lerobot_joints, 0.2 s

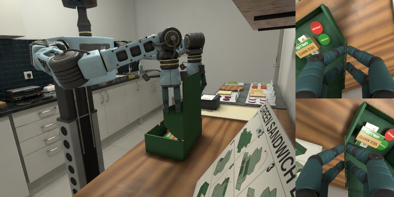R joints 77 22 -65 72 70 -103 -71, 569 -128 1056, 3 0 -100, -43 90 -2, 0, tips 19 -6 130, 19 7 130, -19 8 131, -19 -5 131. L joints 82 23 -73 71 77 -99 -73, 571 125 1055, 3 0 -100, 47 88 2, 0, tips 19 8 130, 19 -4 130, -19 -6 131, -19 6 131. Torso joints 768. Base. Camera 808 -658 1247, -51 82 -25, 85 52 -6
{"right_j1.pos": 77.0, "right_j2.pos": 22.4, "right_j3.pos": -65.0, "right_j4.pos": 72.4, "right_j5.pos": 70.3, "right_j6.pos": -103.5, "right_j7.pos": -70.9, "right_grip.pos": 0, "right_thumb_x.pos": 18.9, "right_thumb_y.pos": -5.8, "right_thumb_z.pos": 129.9, "right_index_x.pos": 18.6, "right_index_y.pos": 6.6, "right_index_z.pos": 130.1, "right_middle_x.pos": -18.6, "right_middle_y.pos": 7.7, "right_middle_z.pos": 130.6, "right_ring_x.pos": -18.6, "right_ring_y.pos": -4.7, "right_ring_z.pos": 130.8, "left_j1.pos": 82.1, "left_j2.pos": 23.4, "left_j3.pos": -73.2, "left_j4.pos": 71.2, "left_j5.pos": 77.2, "left_j6.pos": -99.3, "left_j7.pos": -72.6, "left_grip.pos": 0, "left_thumb_x.pos": 18.6, "left_thumb_y.pos": 8.4, "left_thumb_z.pos": 130.0, "left_index_x.pos": 18.6, "left_index_y.pos": -4.0, "left_index_z.pos": 130.3, "left_middle_x.pos": -18.6, "left_middle_y.pos": -6.2, "left_middle_z.pos": 130.9, "left_ring_x.pos": -18.6, "left_ring_y.pos": 6.1, "left_ring_z.pos": 130.9, "t1.pos": 768.1, "forward.pos": 0.0, "left.pos": 0.0, "turn_left.pos": 0.0}

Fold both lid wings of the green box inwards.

{"right_j1.pos": 75.1, "right_j2.pos": 21.6, "right_j3.pos": -63.1, "right_j4.pos": 75.4, "right_j5.pos": 67.9, "right_j6.pos": -104.0, "right_j7.pos": -47.4, "right_grip.pos": 0, "right_thumb_x.pos": 18.9, "right_thumb_y.pos": 16.9, "right_thumb_z.pos": 115.4, "right_index_x.pos": 18.6, "right_index_y.pos": -26.3, "right_index_z.pos": 106.2, "right_middle_x.pos": -18.6, "right_middle_y.pos": -27.1, "right_middle_z.pos": 104.5, "right_ring_x.pos": -18.6, "right_ring_y.pos": 29.5, "right_ring_z.pos": 104.8, "left_j1.pos": 80.5, "left_j2.pos": 23.2, "left_j3.pos": -71.6, "left_j4.pos": 74.7, "left_j5.pos": 75.5, "left_j6.pos": -99.4, "left_j7.pos": -47.6, "left_grip.pos": 0, "left_thumb_x.pos": 18.6, "left_thumb_y.pos": -14.6, "left_thumb_z.pos": 115.1, "left_index_x.pos": 18.6, "left_index_y.pos": 27.1, "left_index_z.pos": 106.2, "left_middle_x.pos": -18.6, "left_middle_y.pos": 29.4, "left_middle_z.pos": 102.7, "left_ring_x.pos": -18.6, "left_ring_y.pos": -28.5, "left_ring_z.pos": 104.2, "t1.pos": 768.1, "forward.pos": 0.0, "left.pos": 0.1, "turn_left.pos": 0.0}
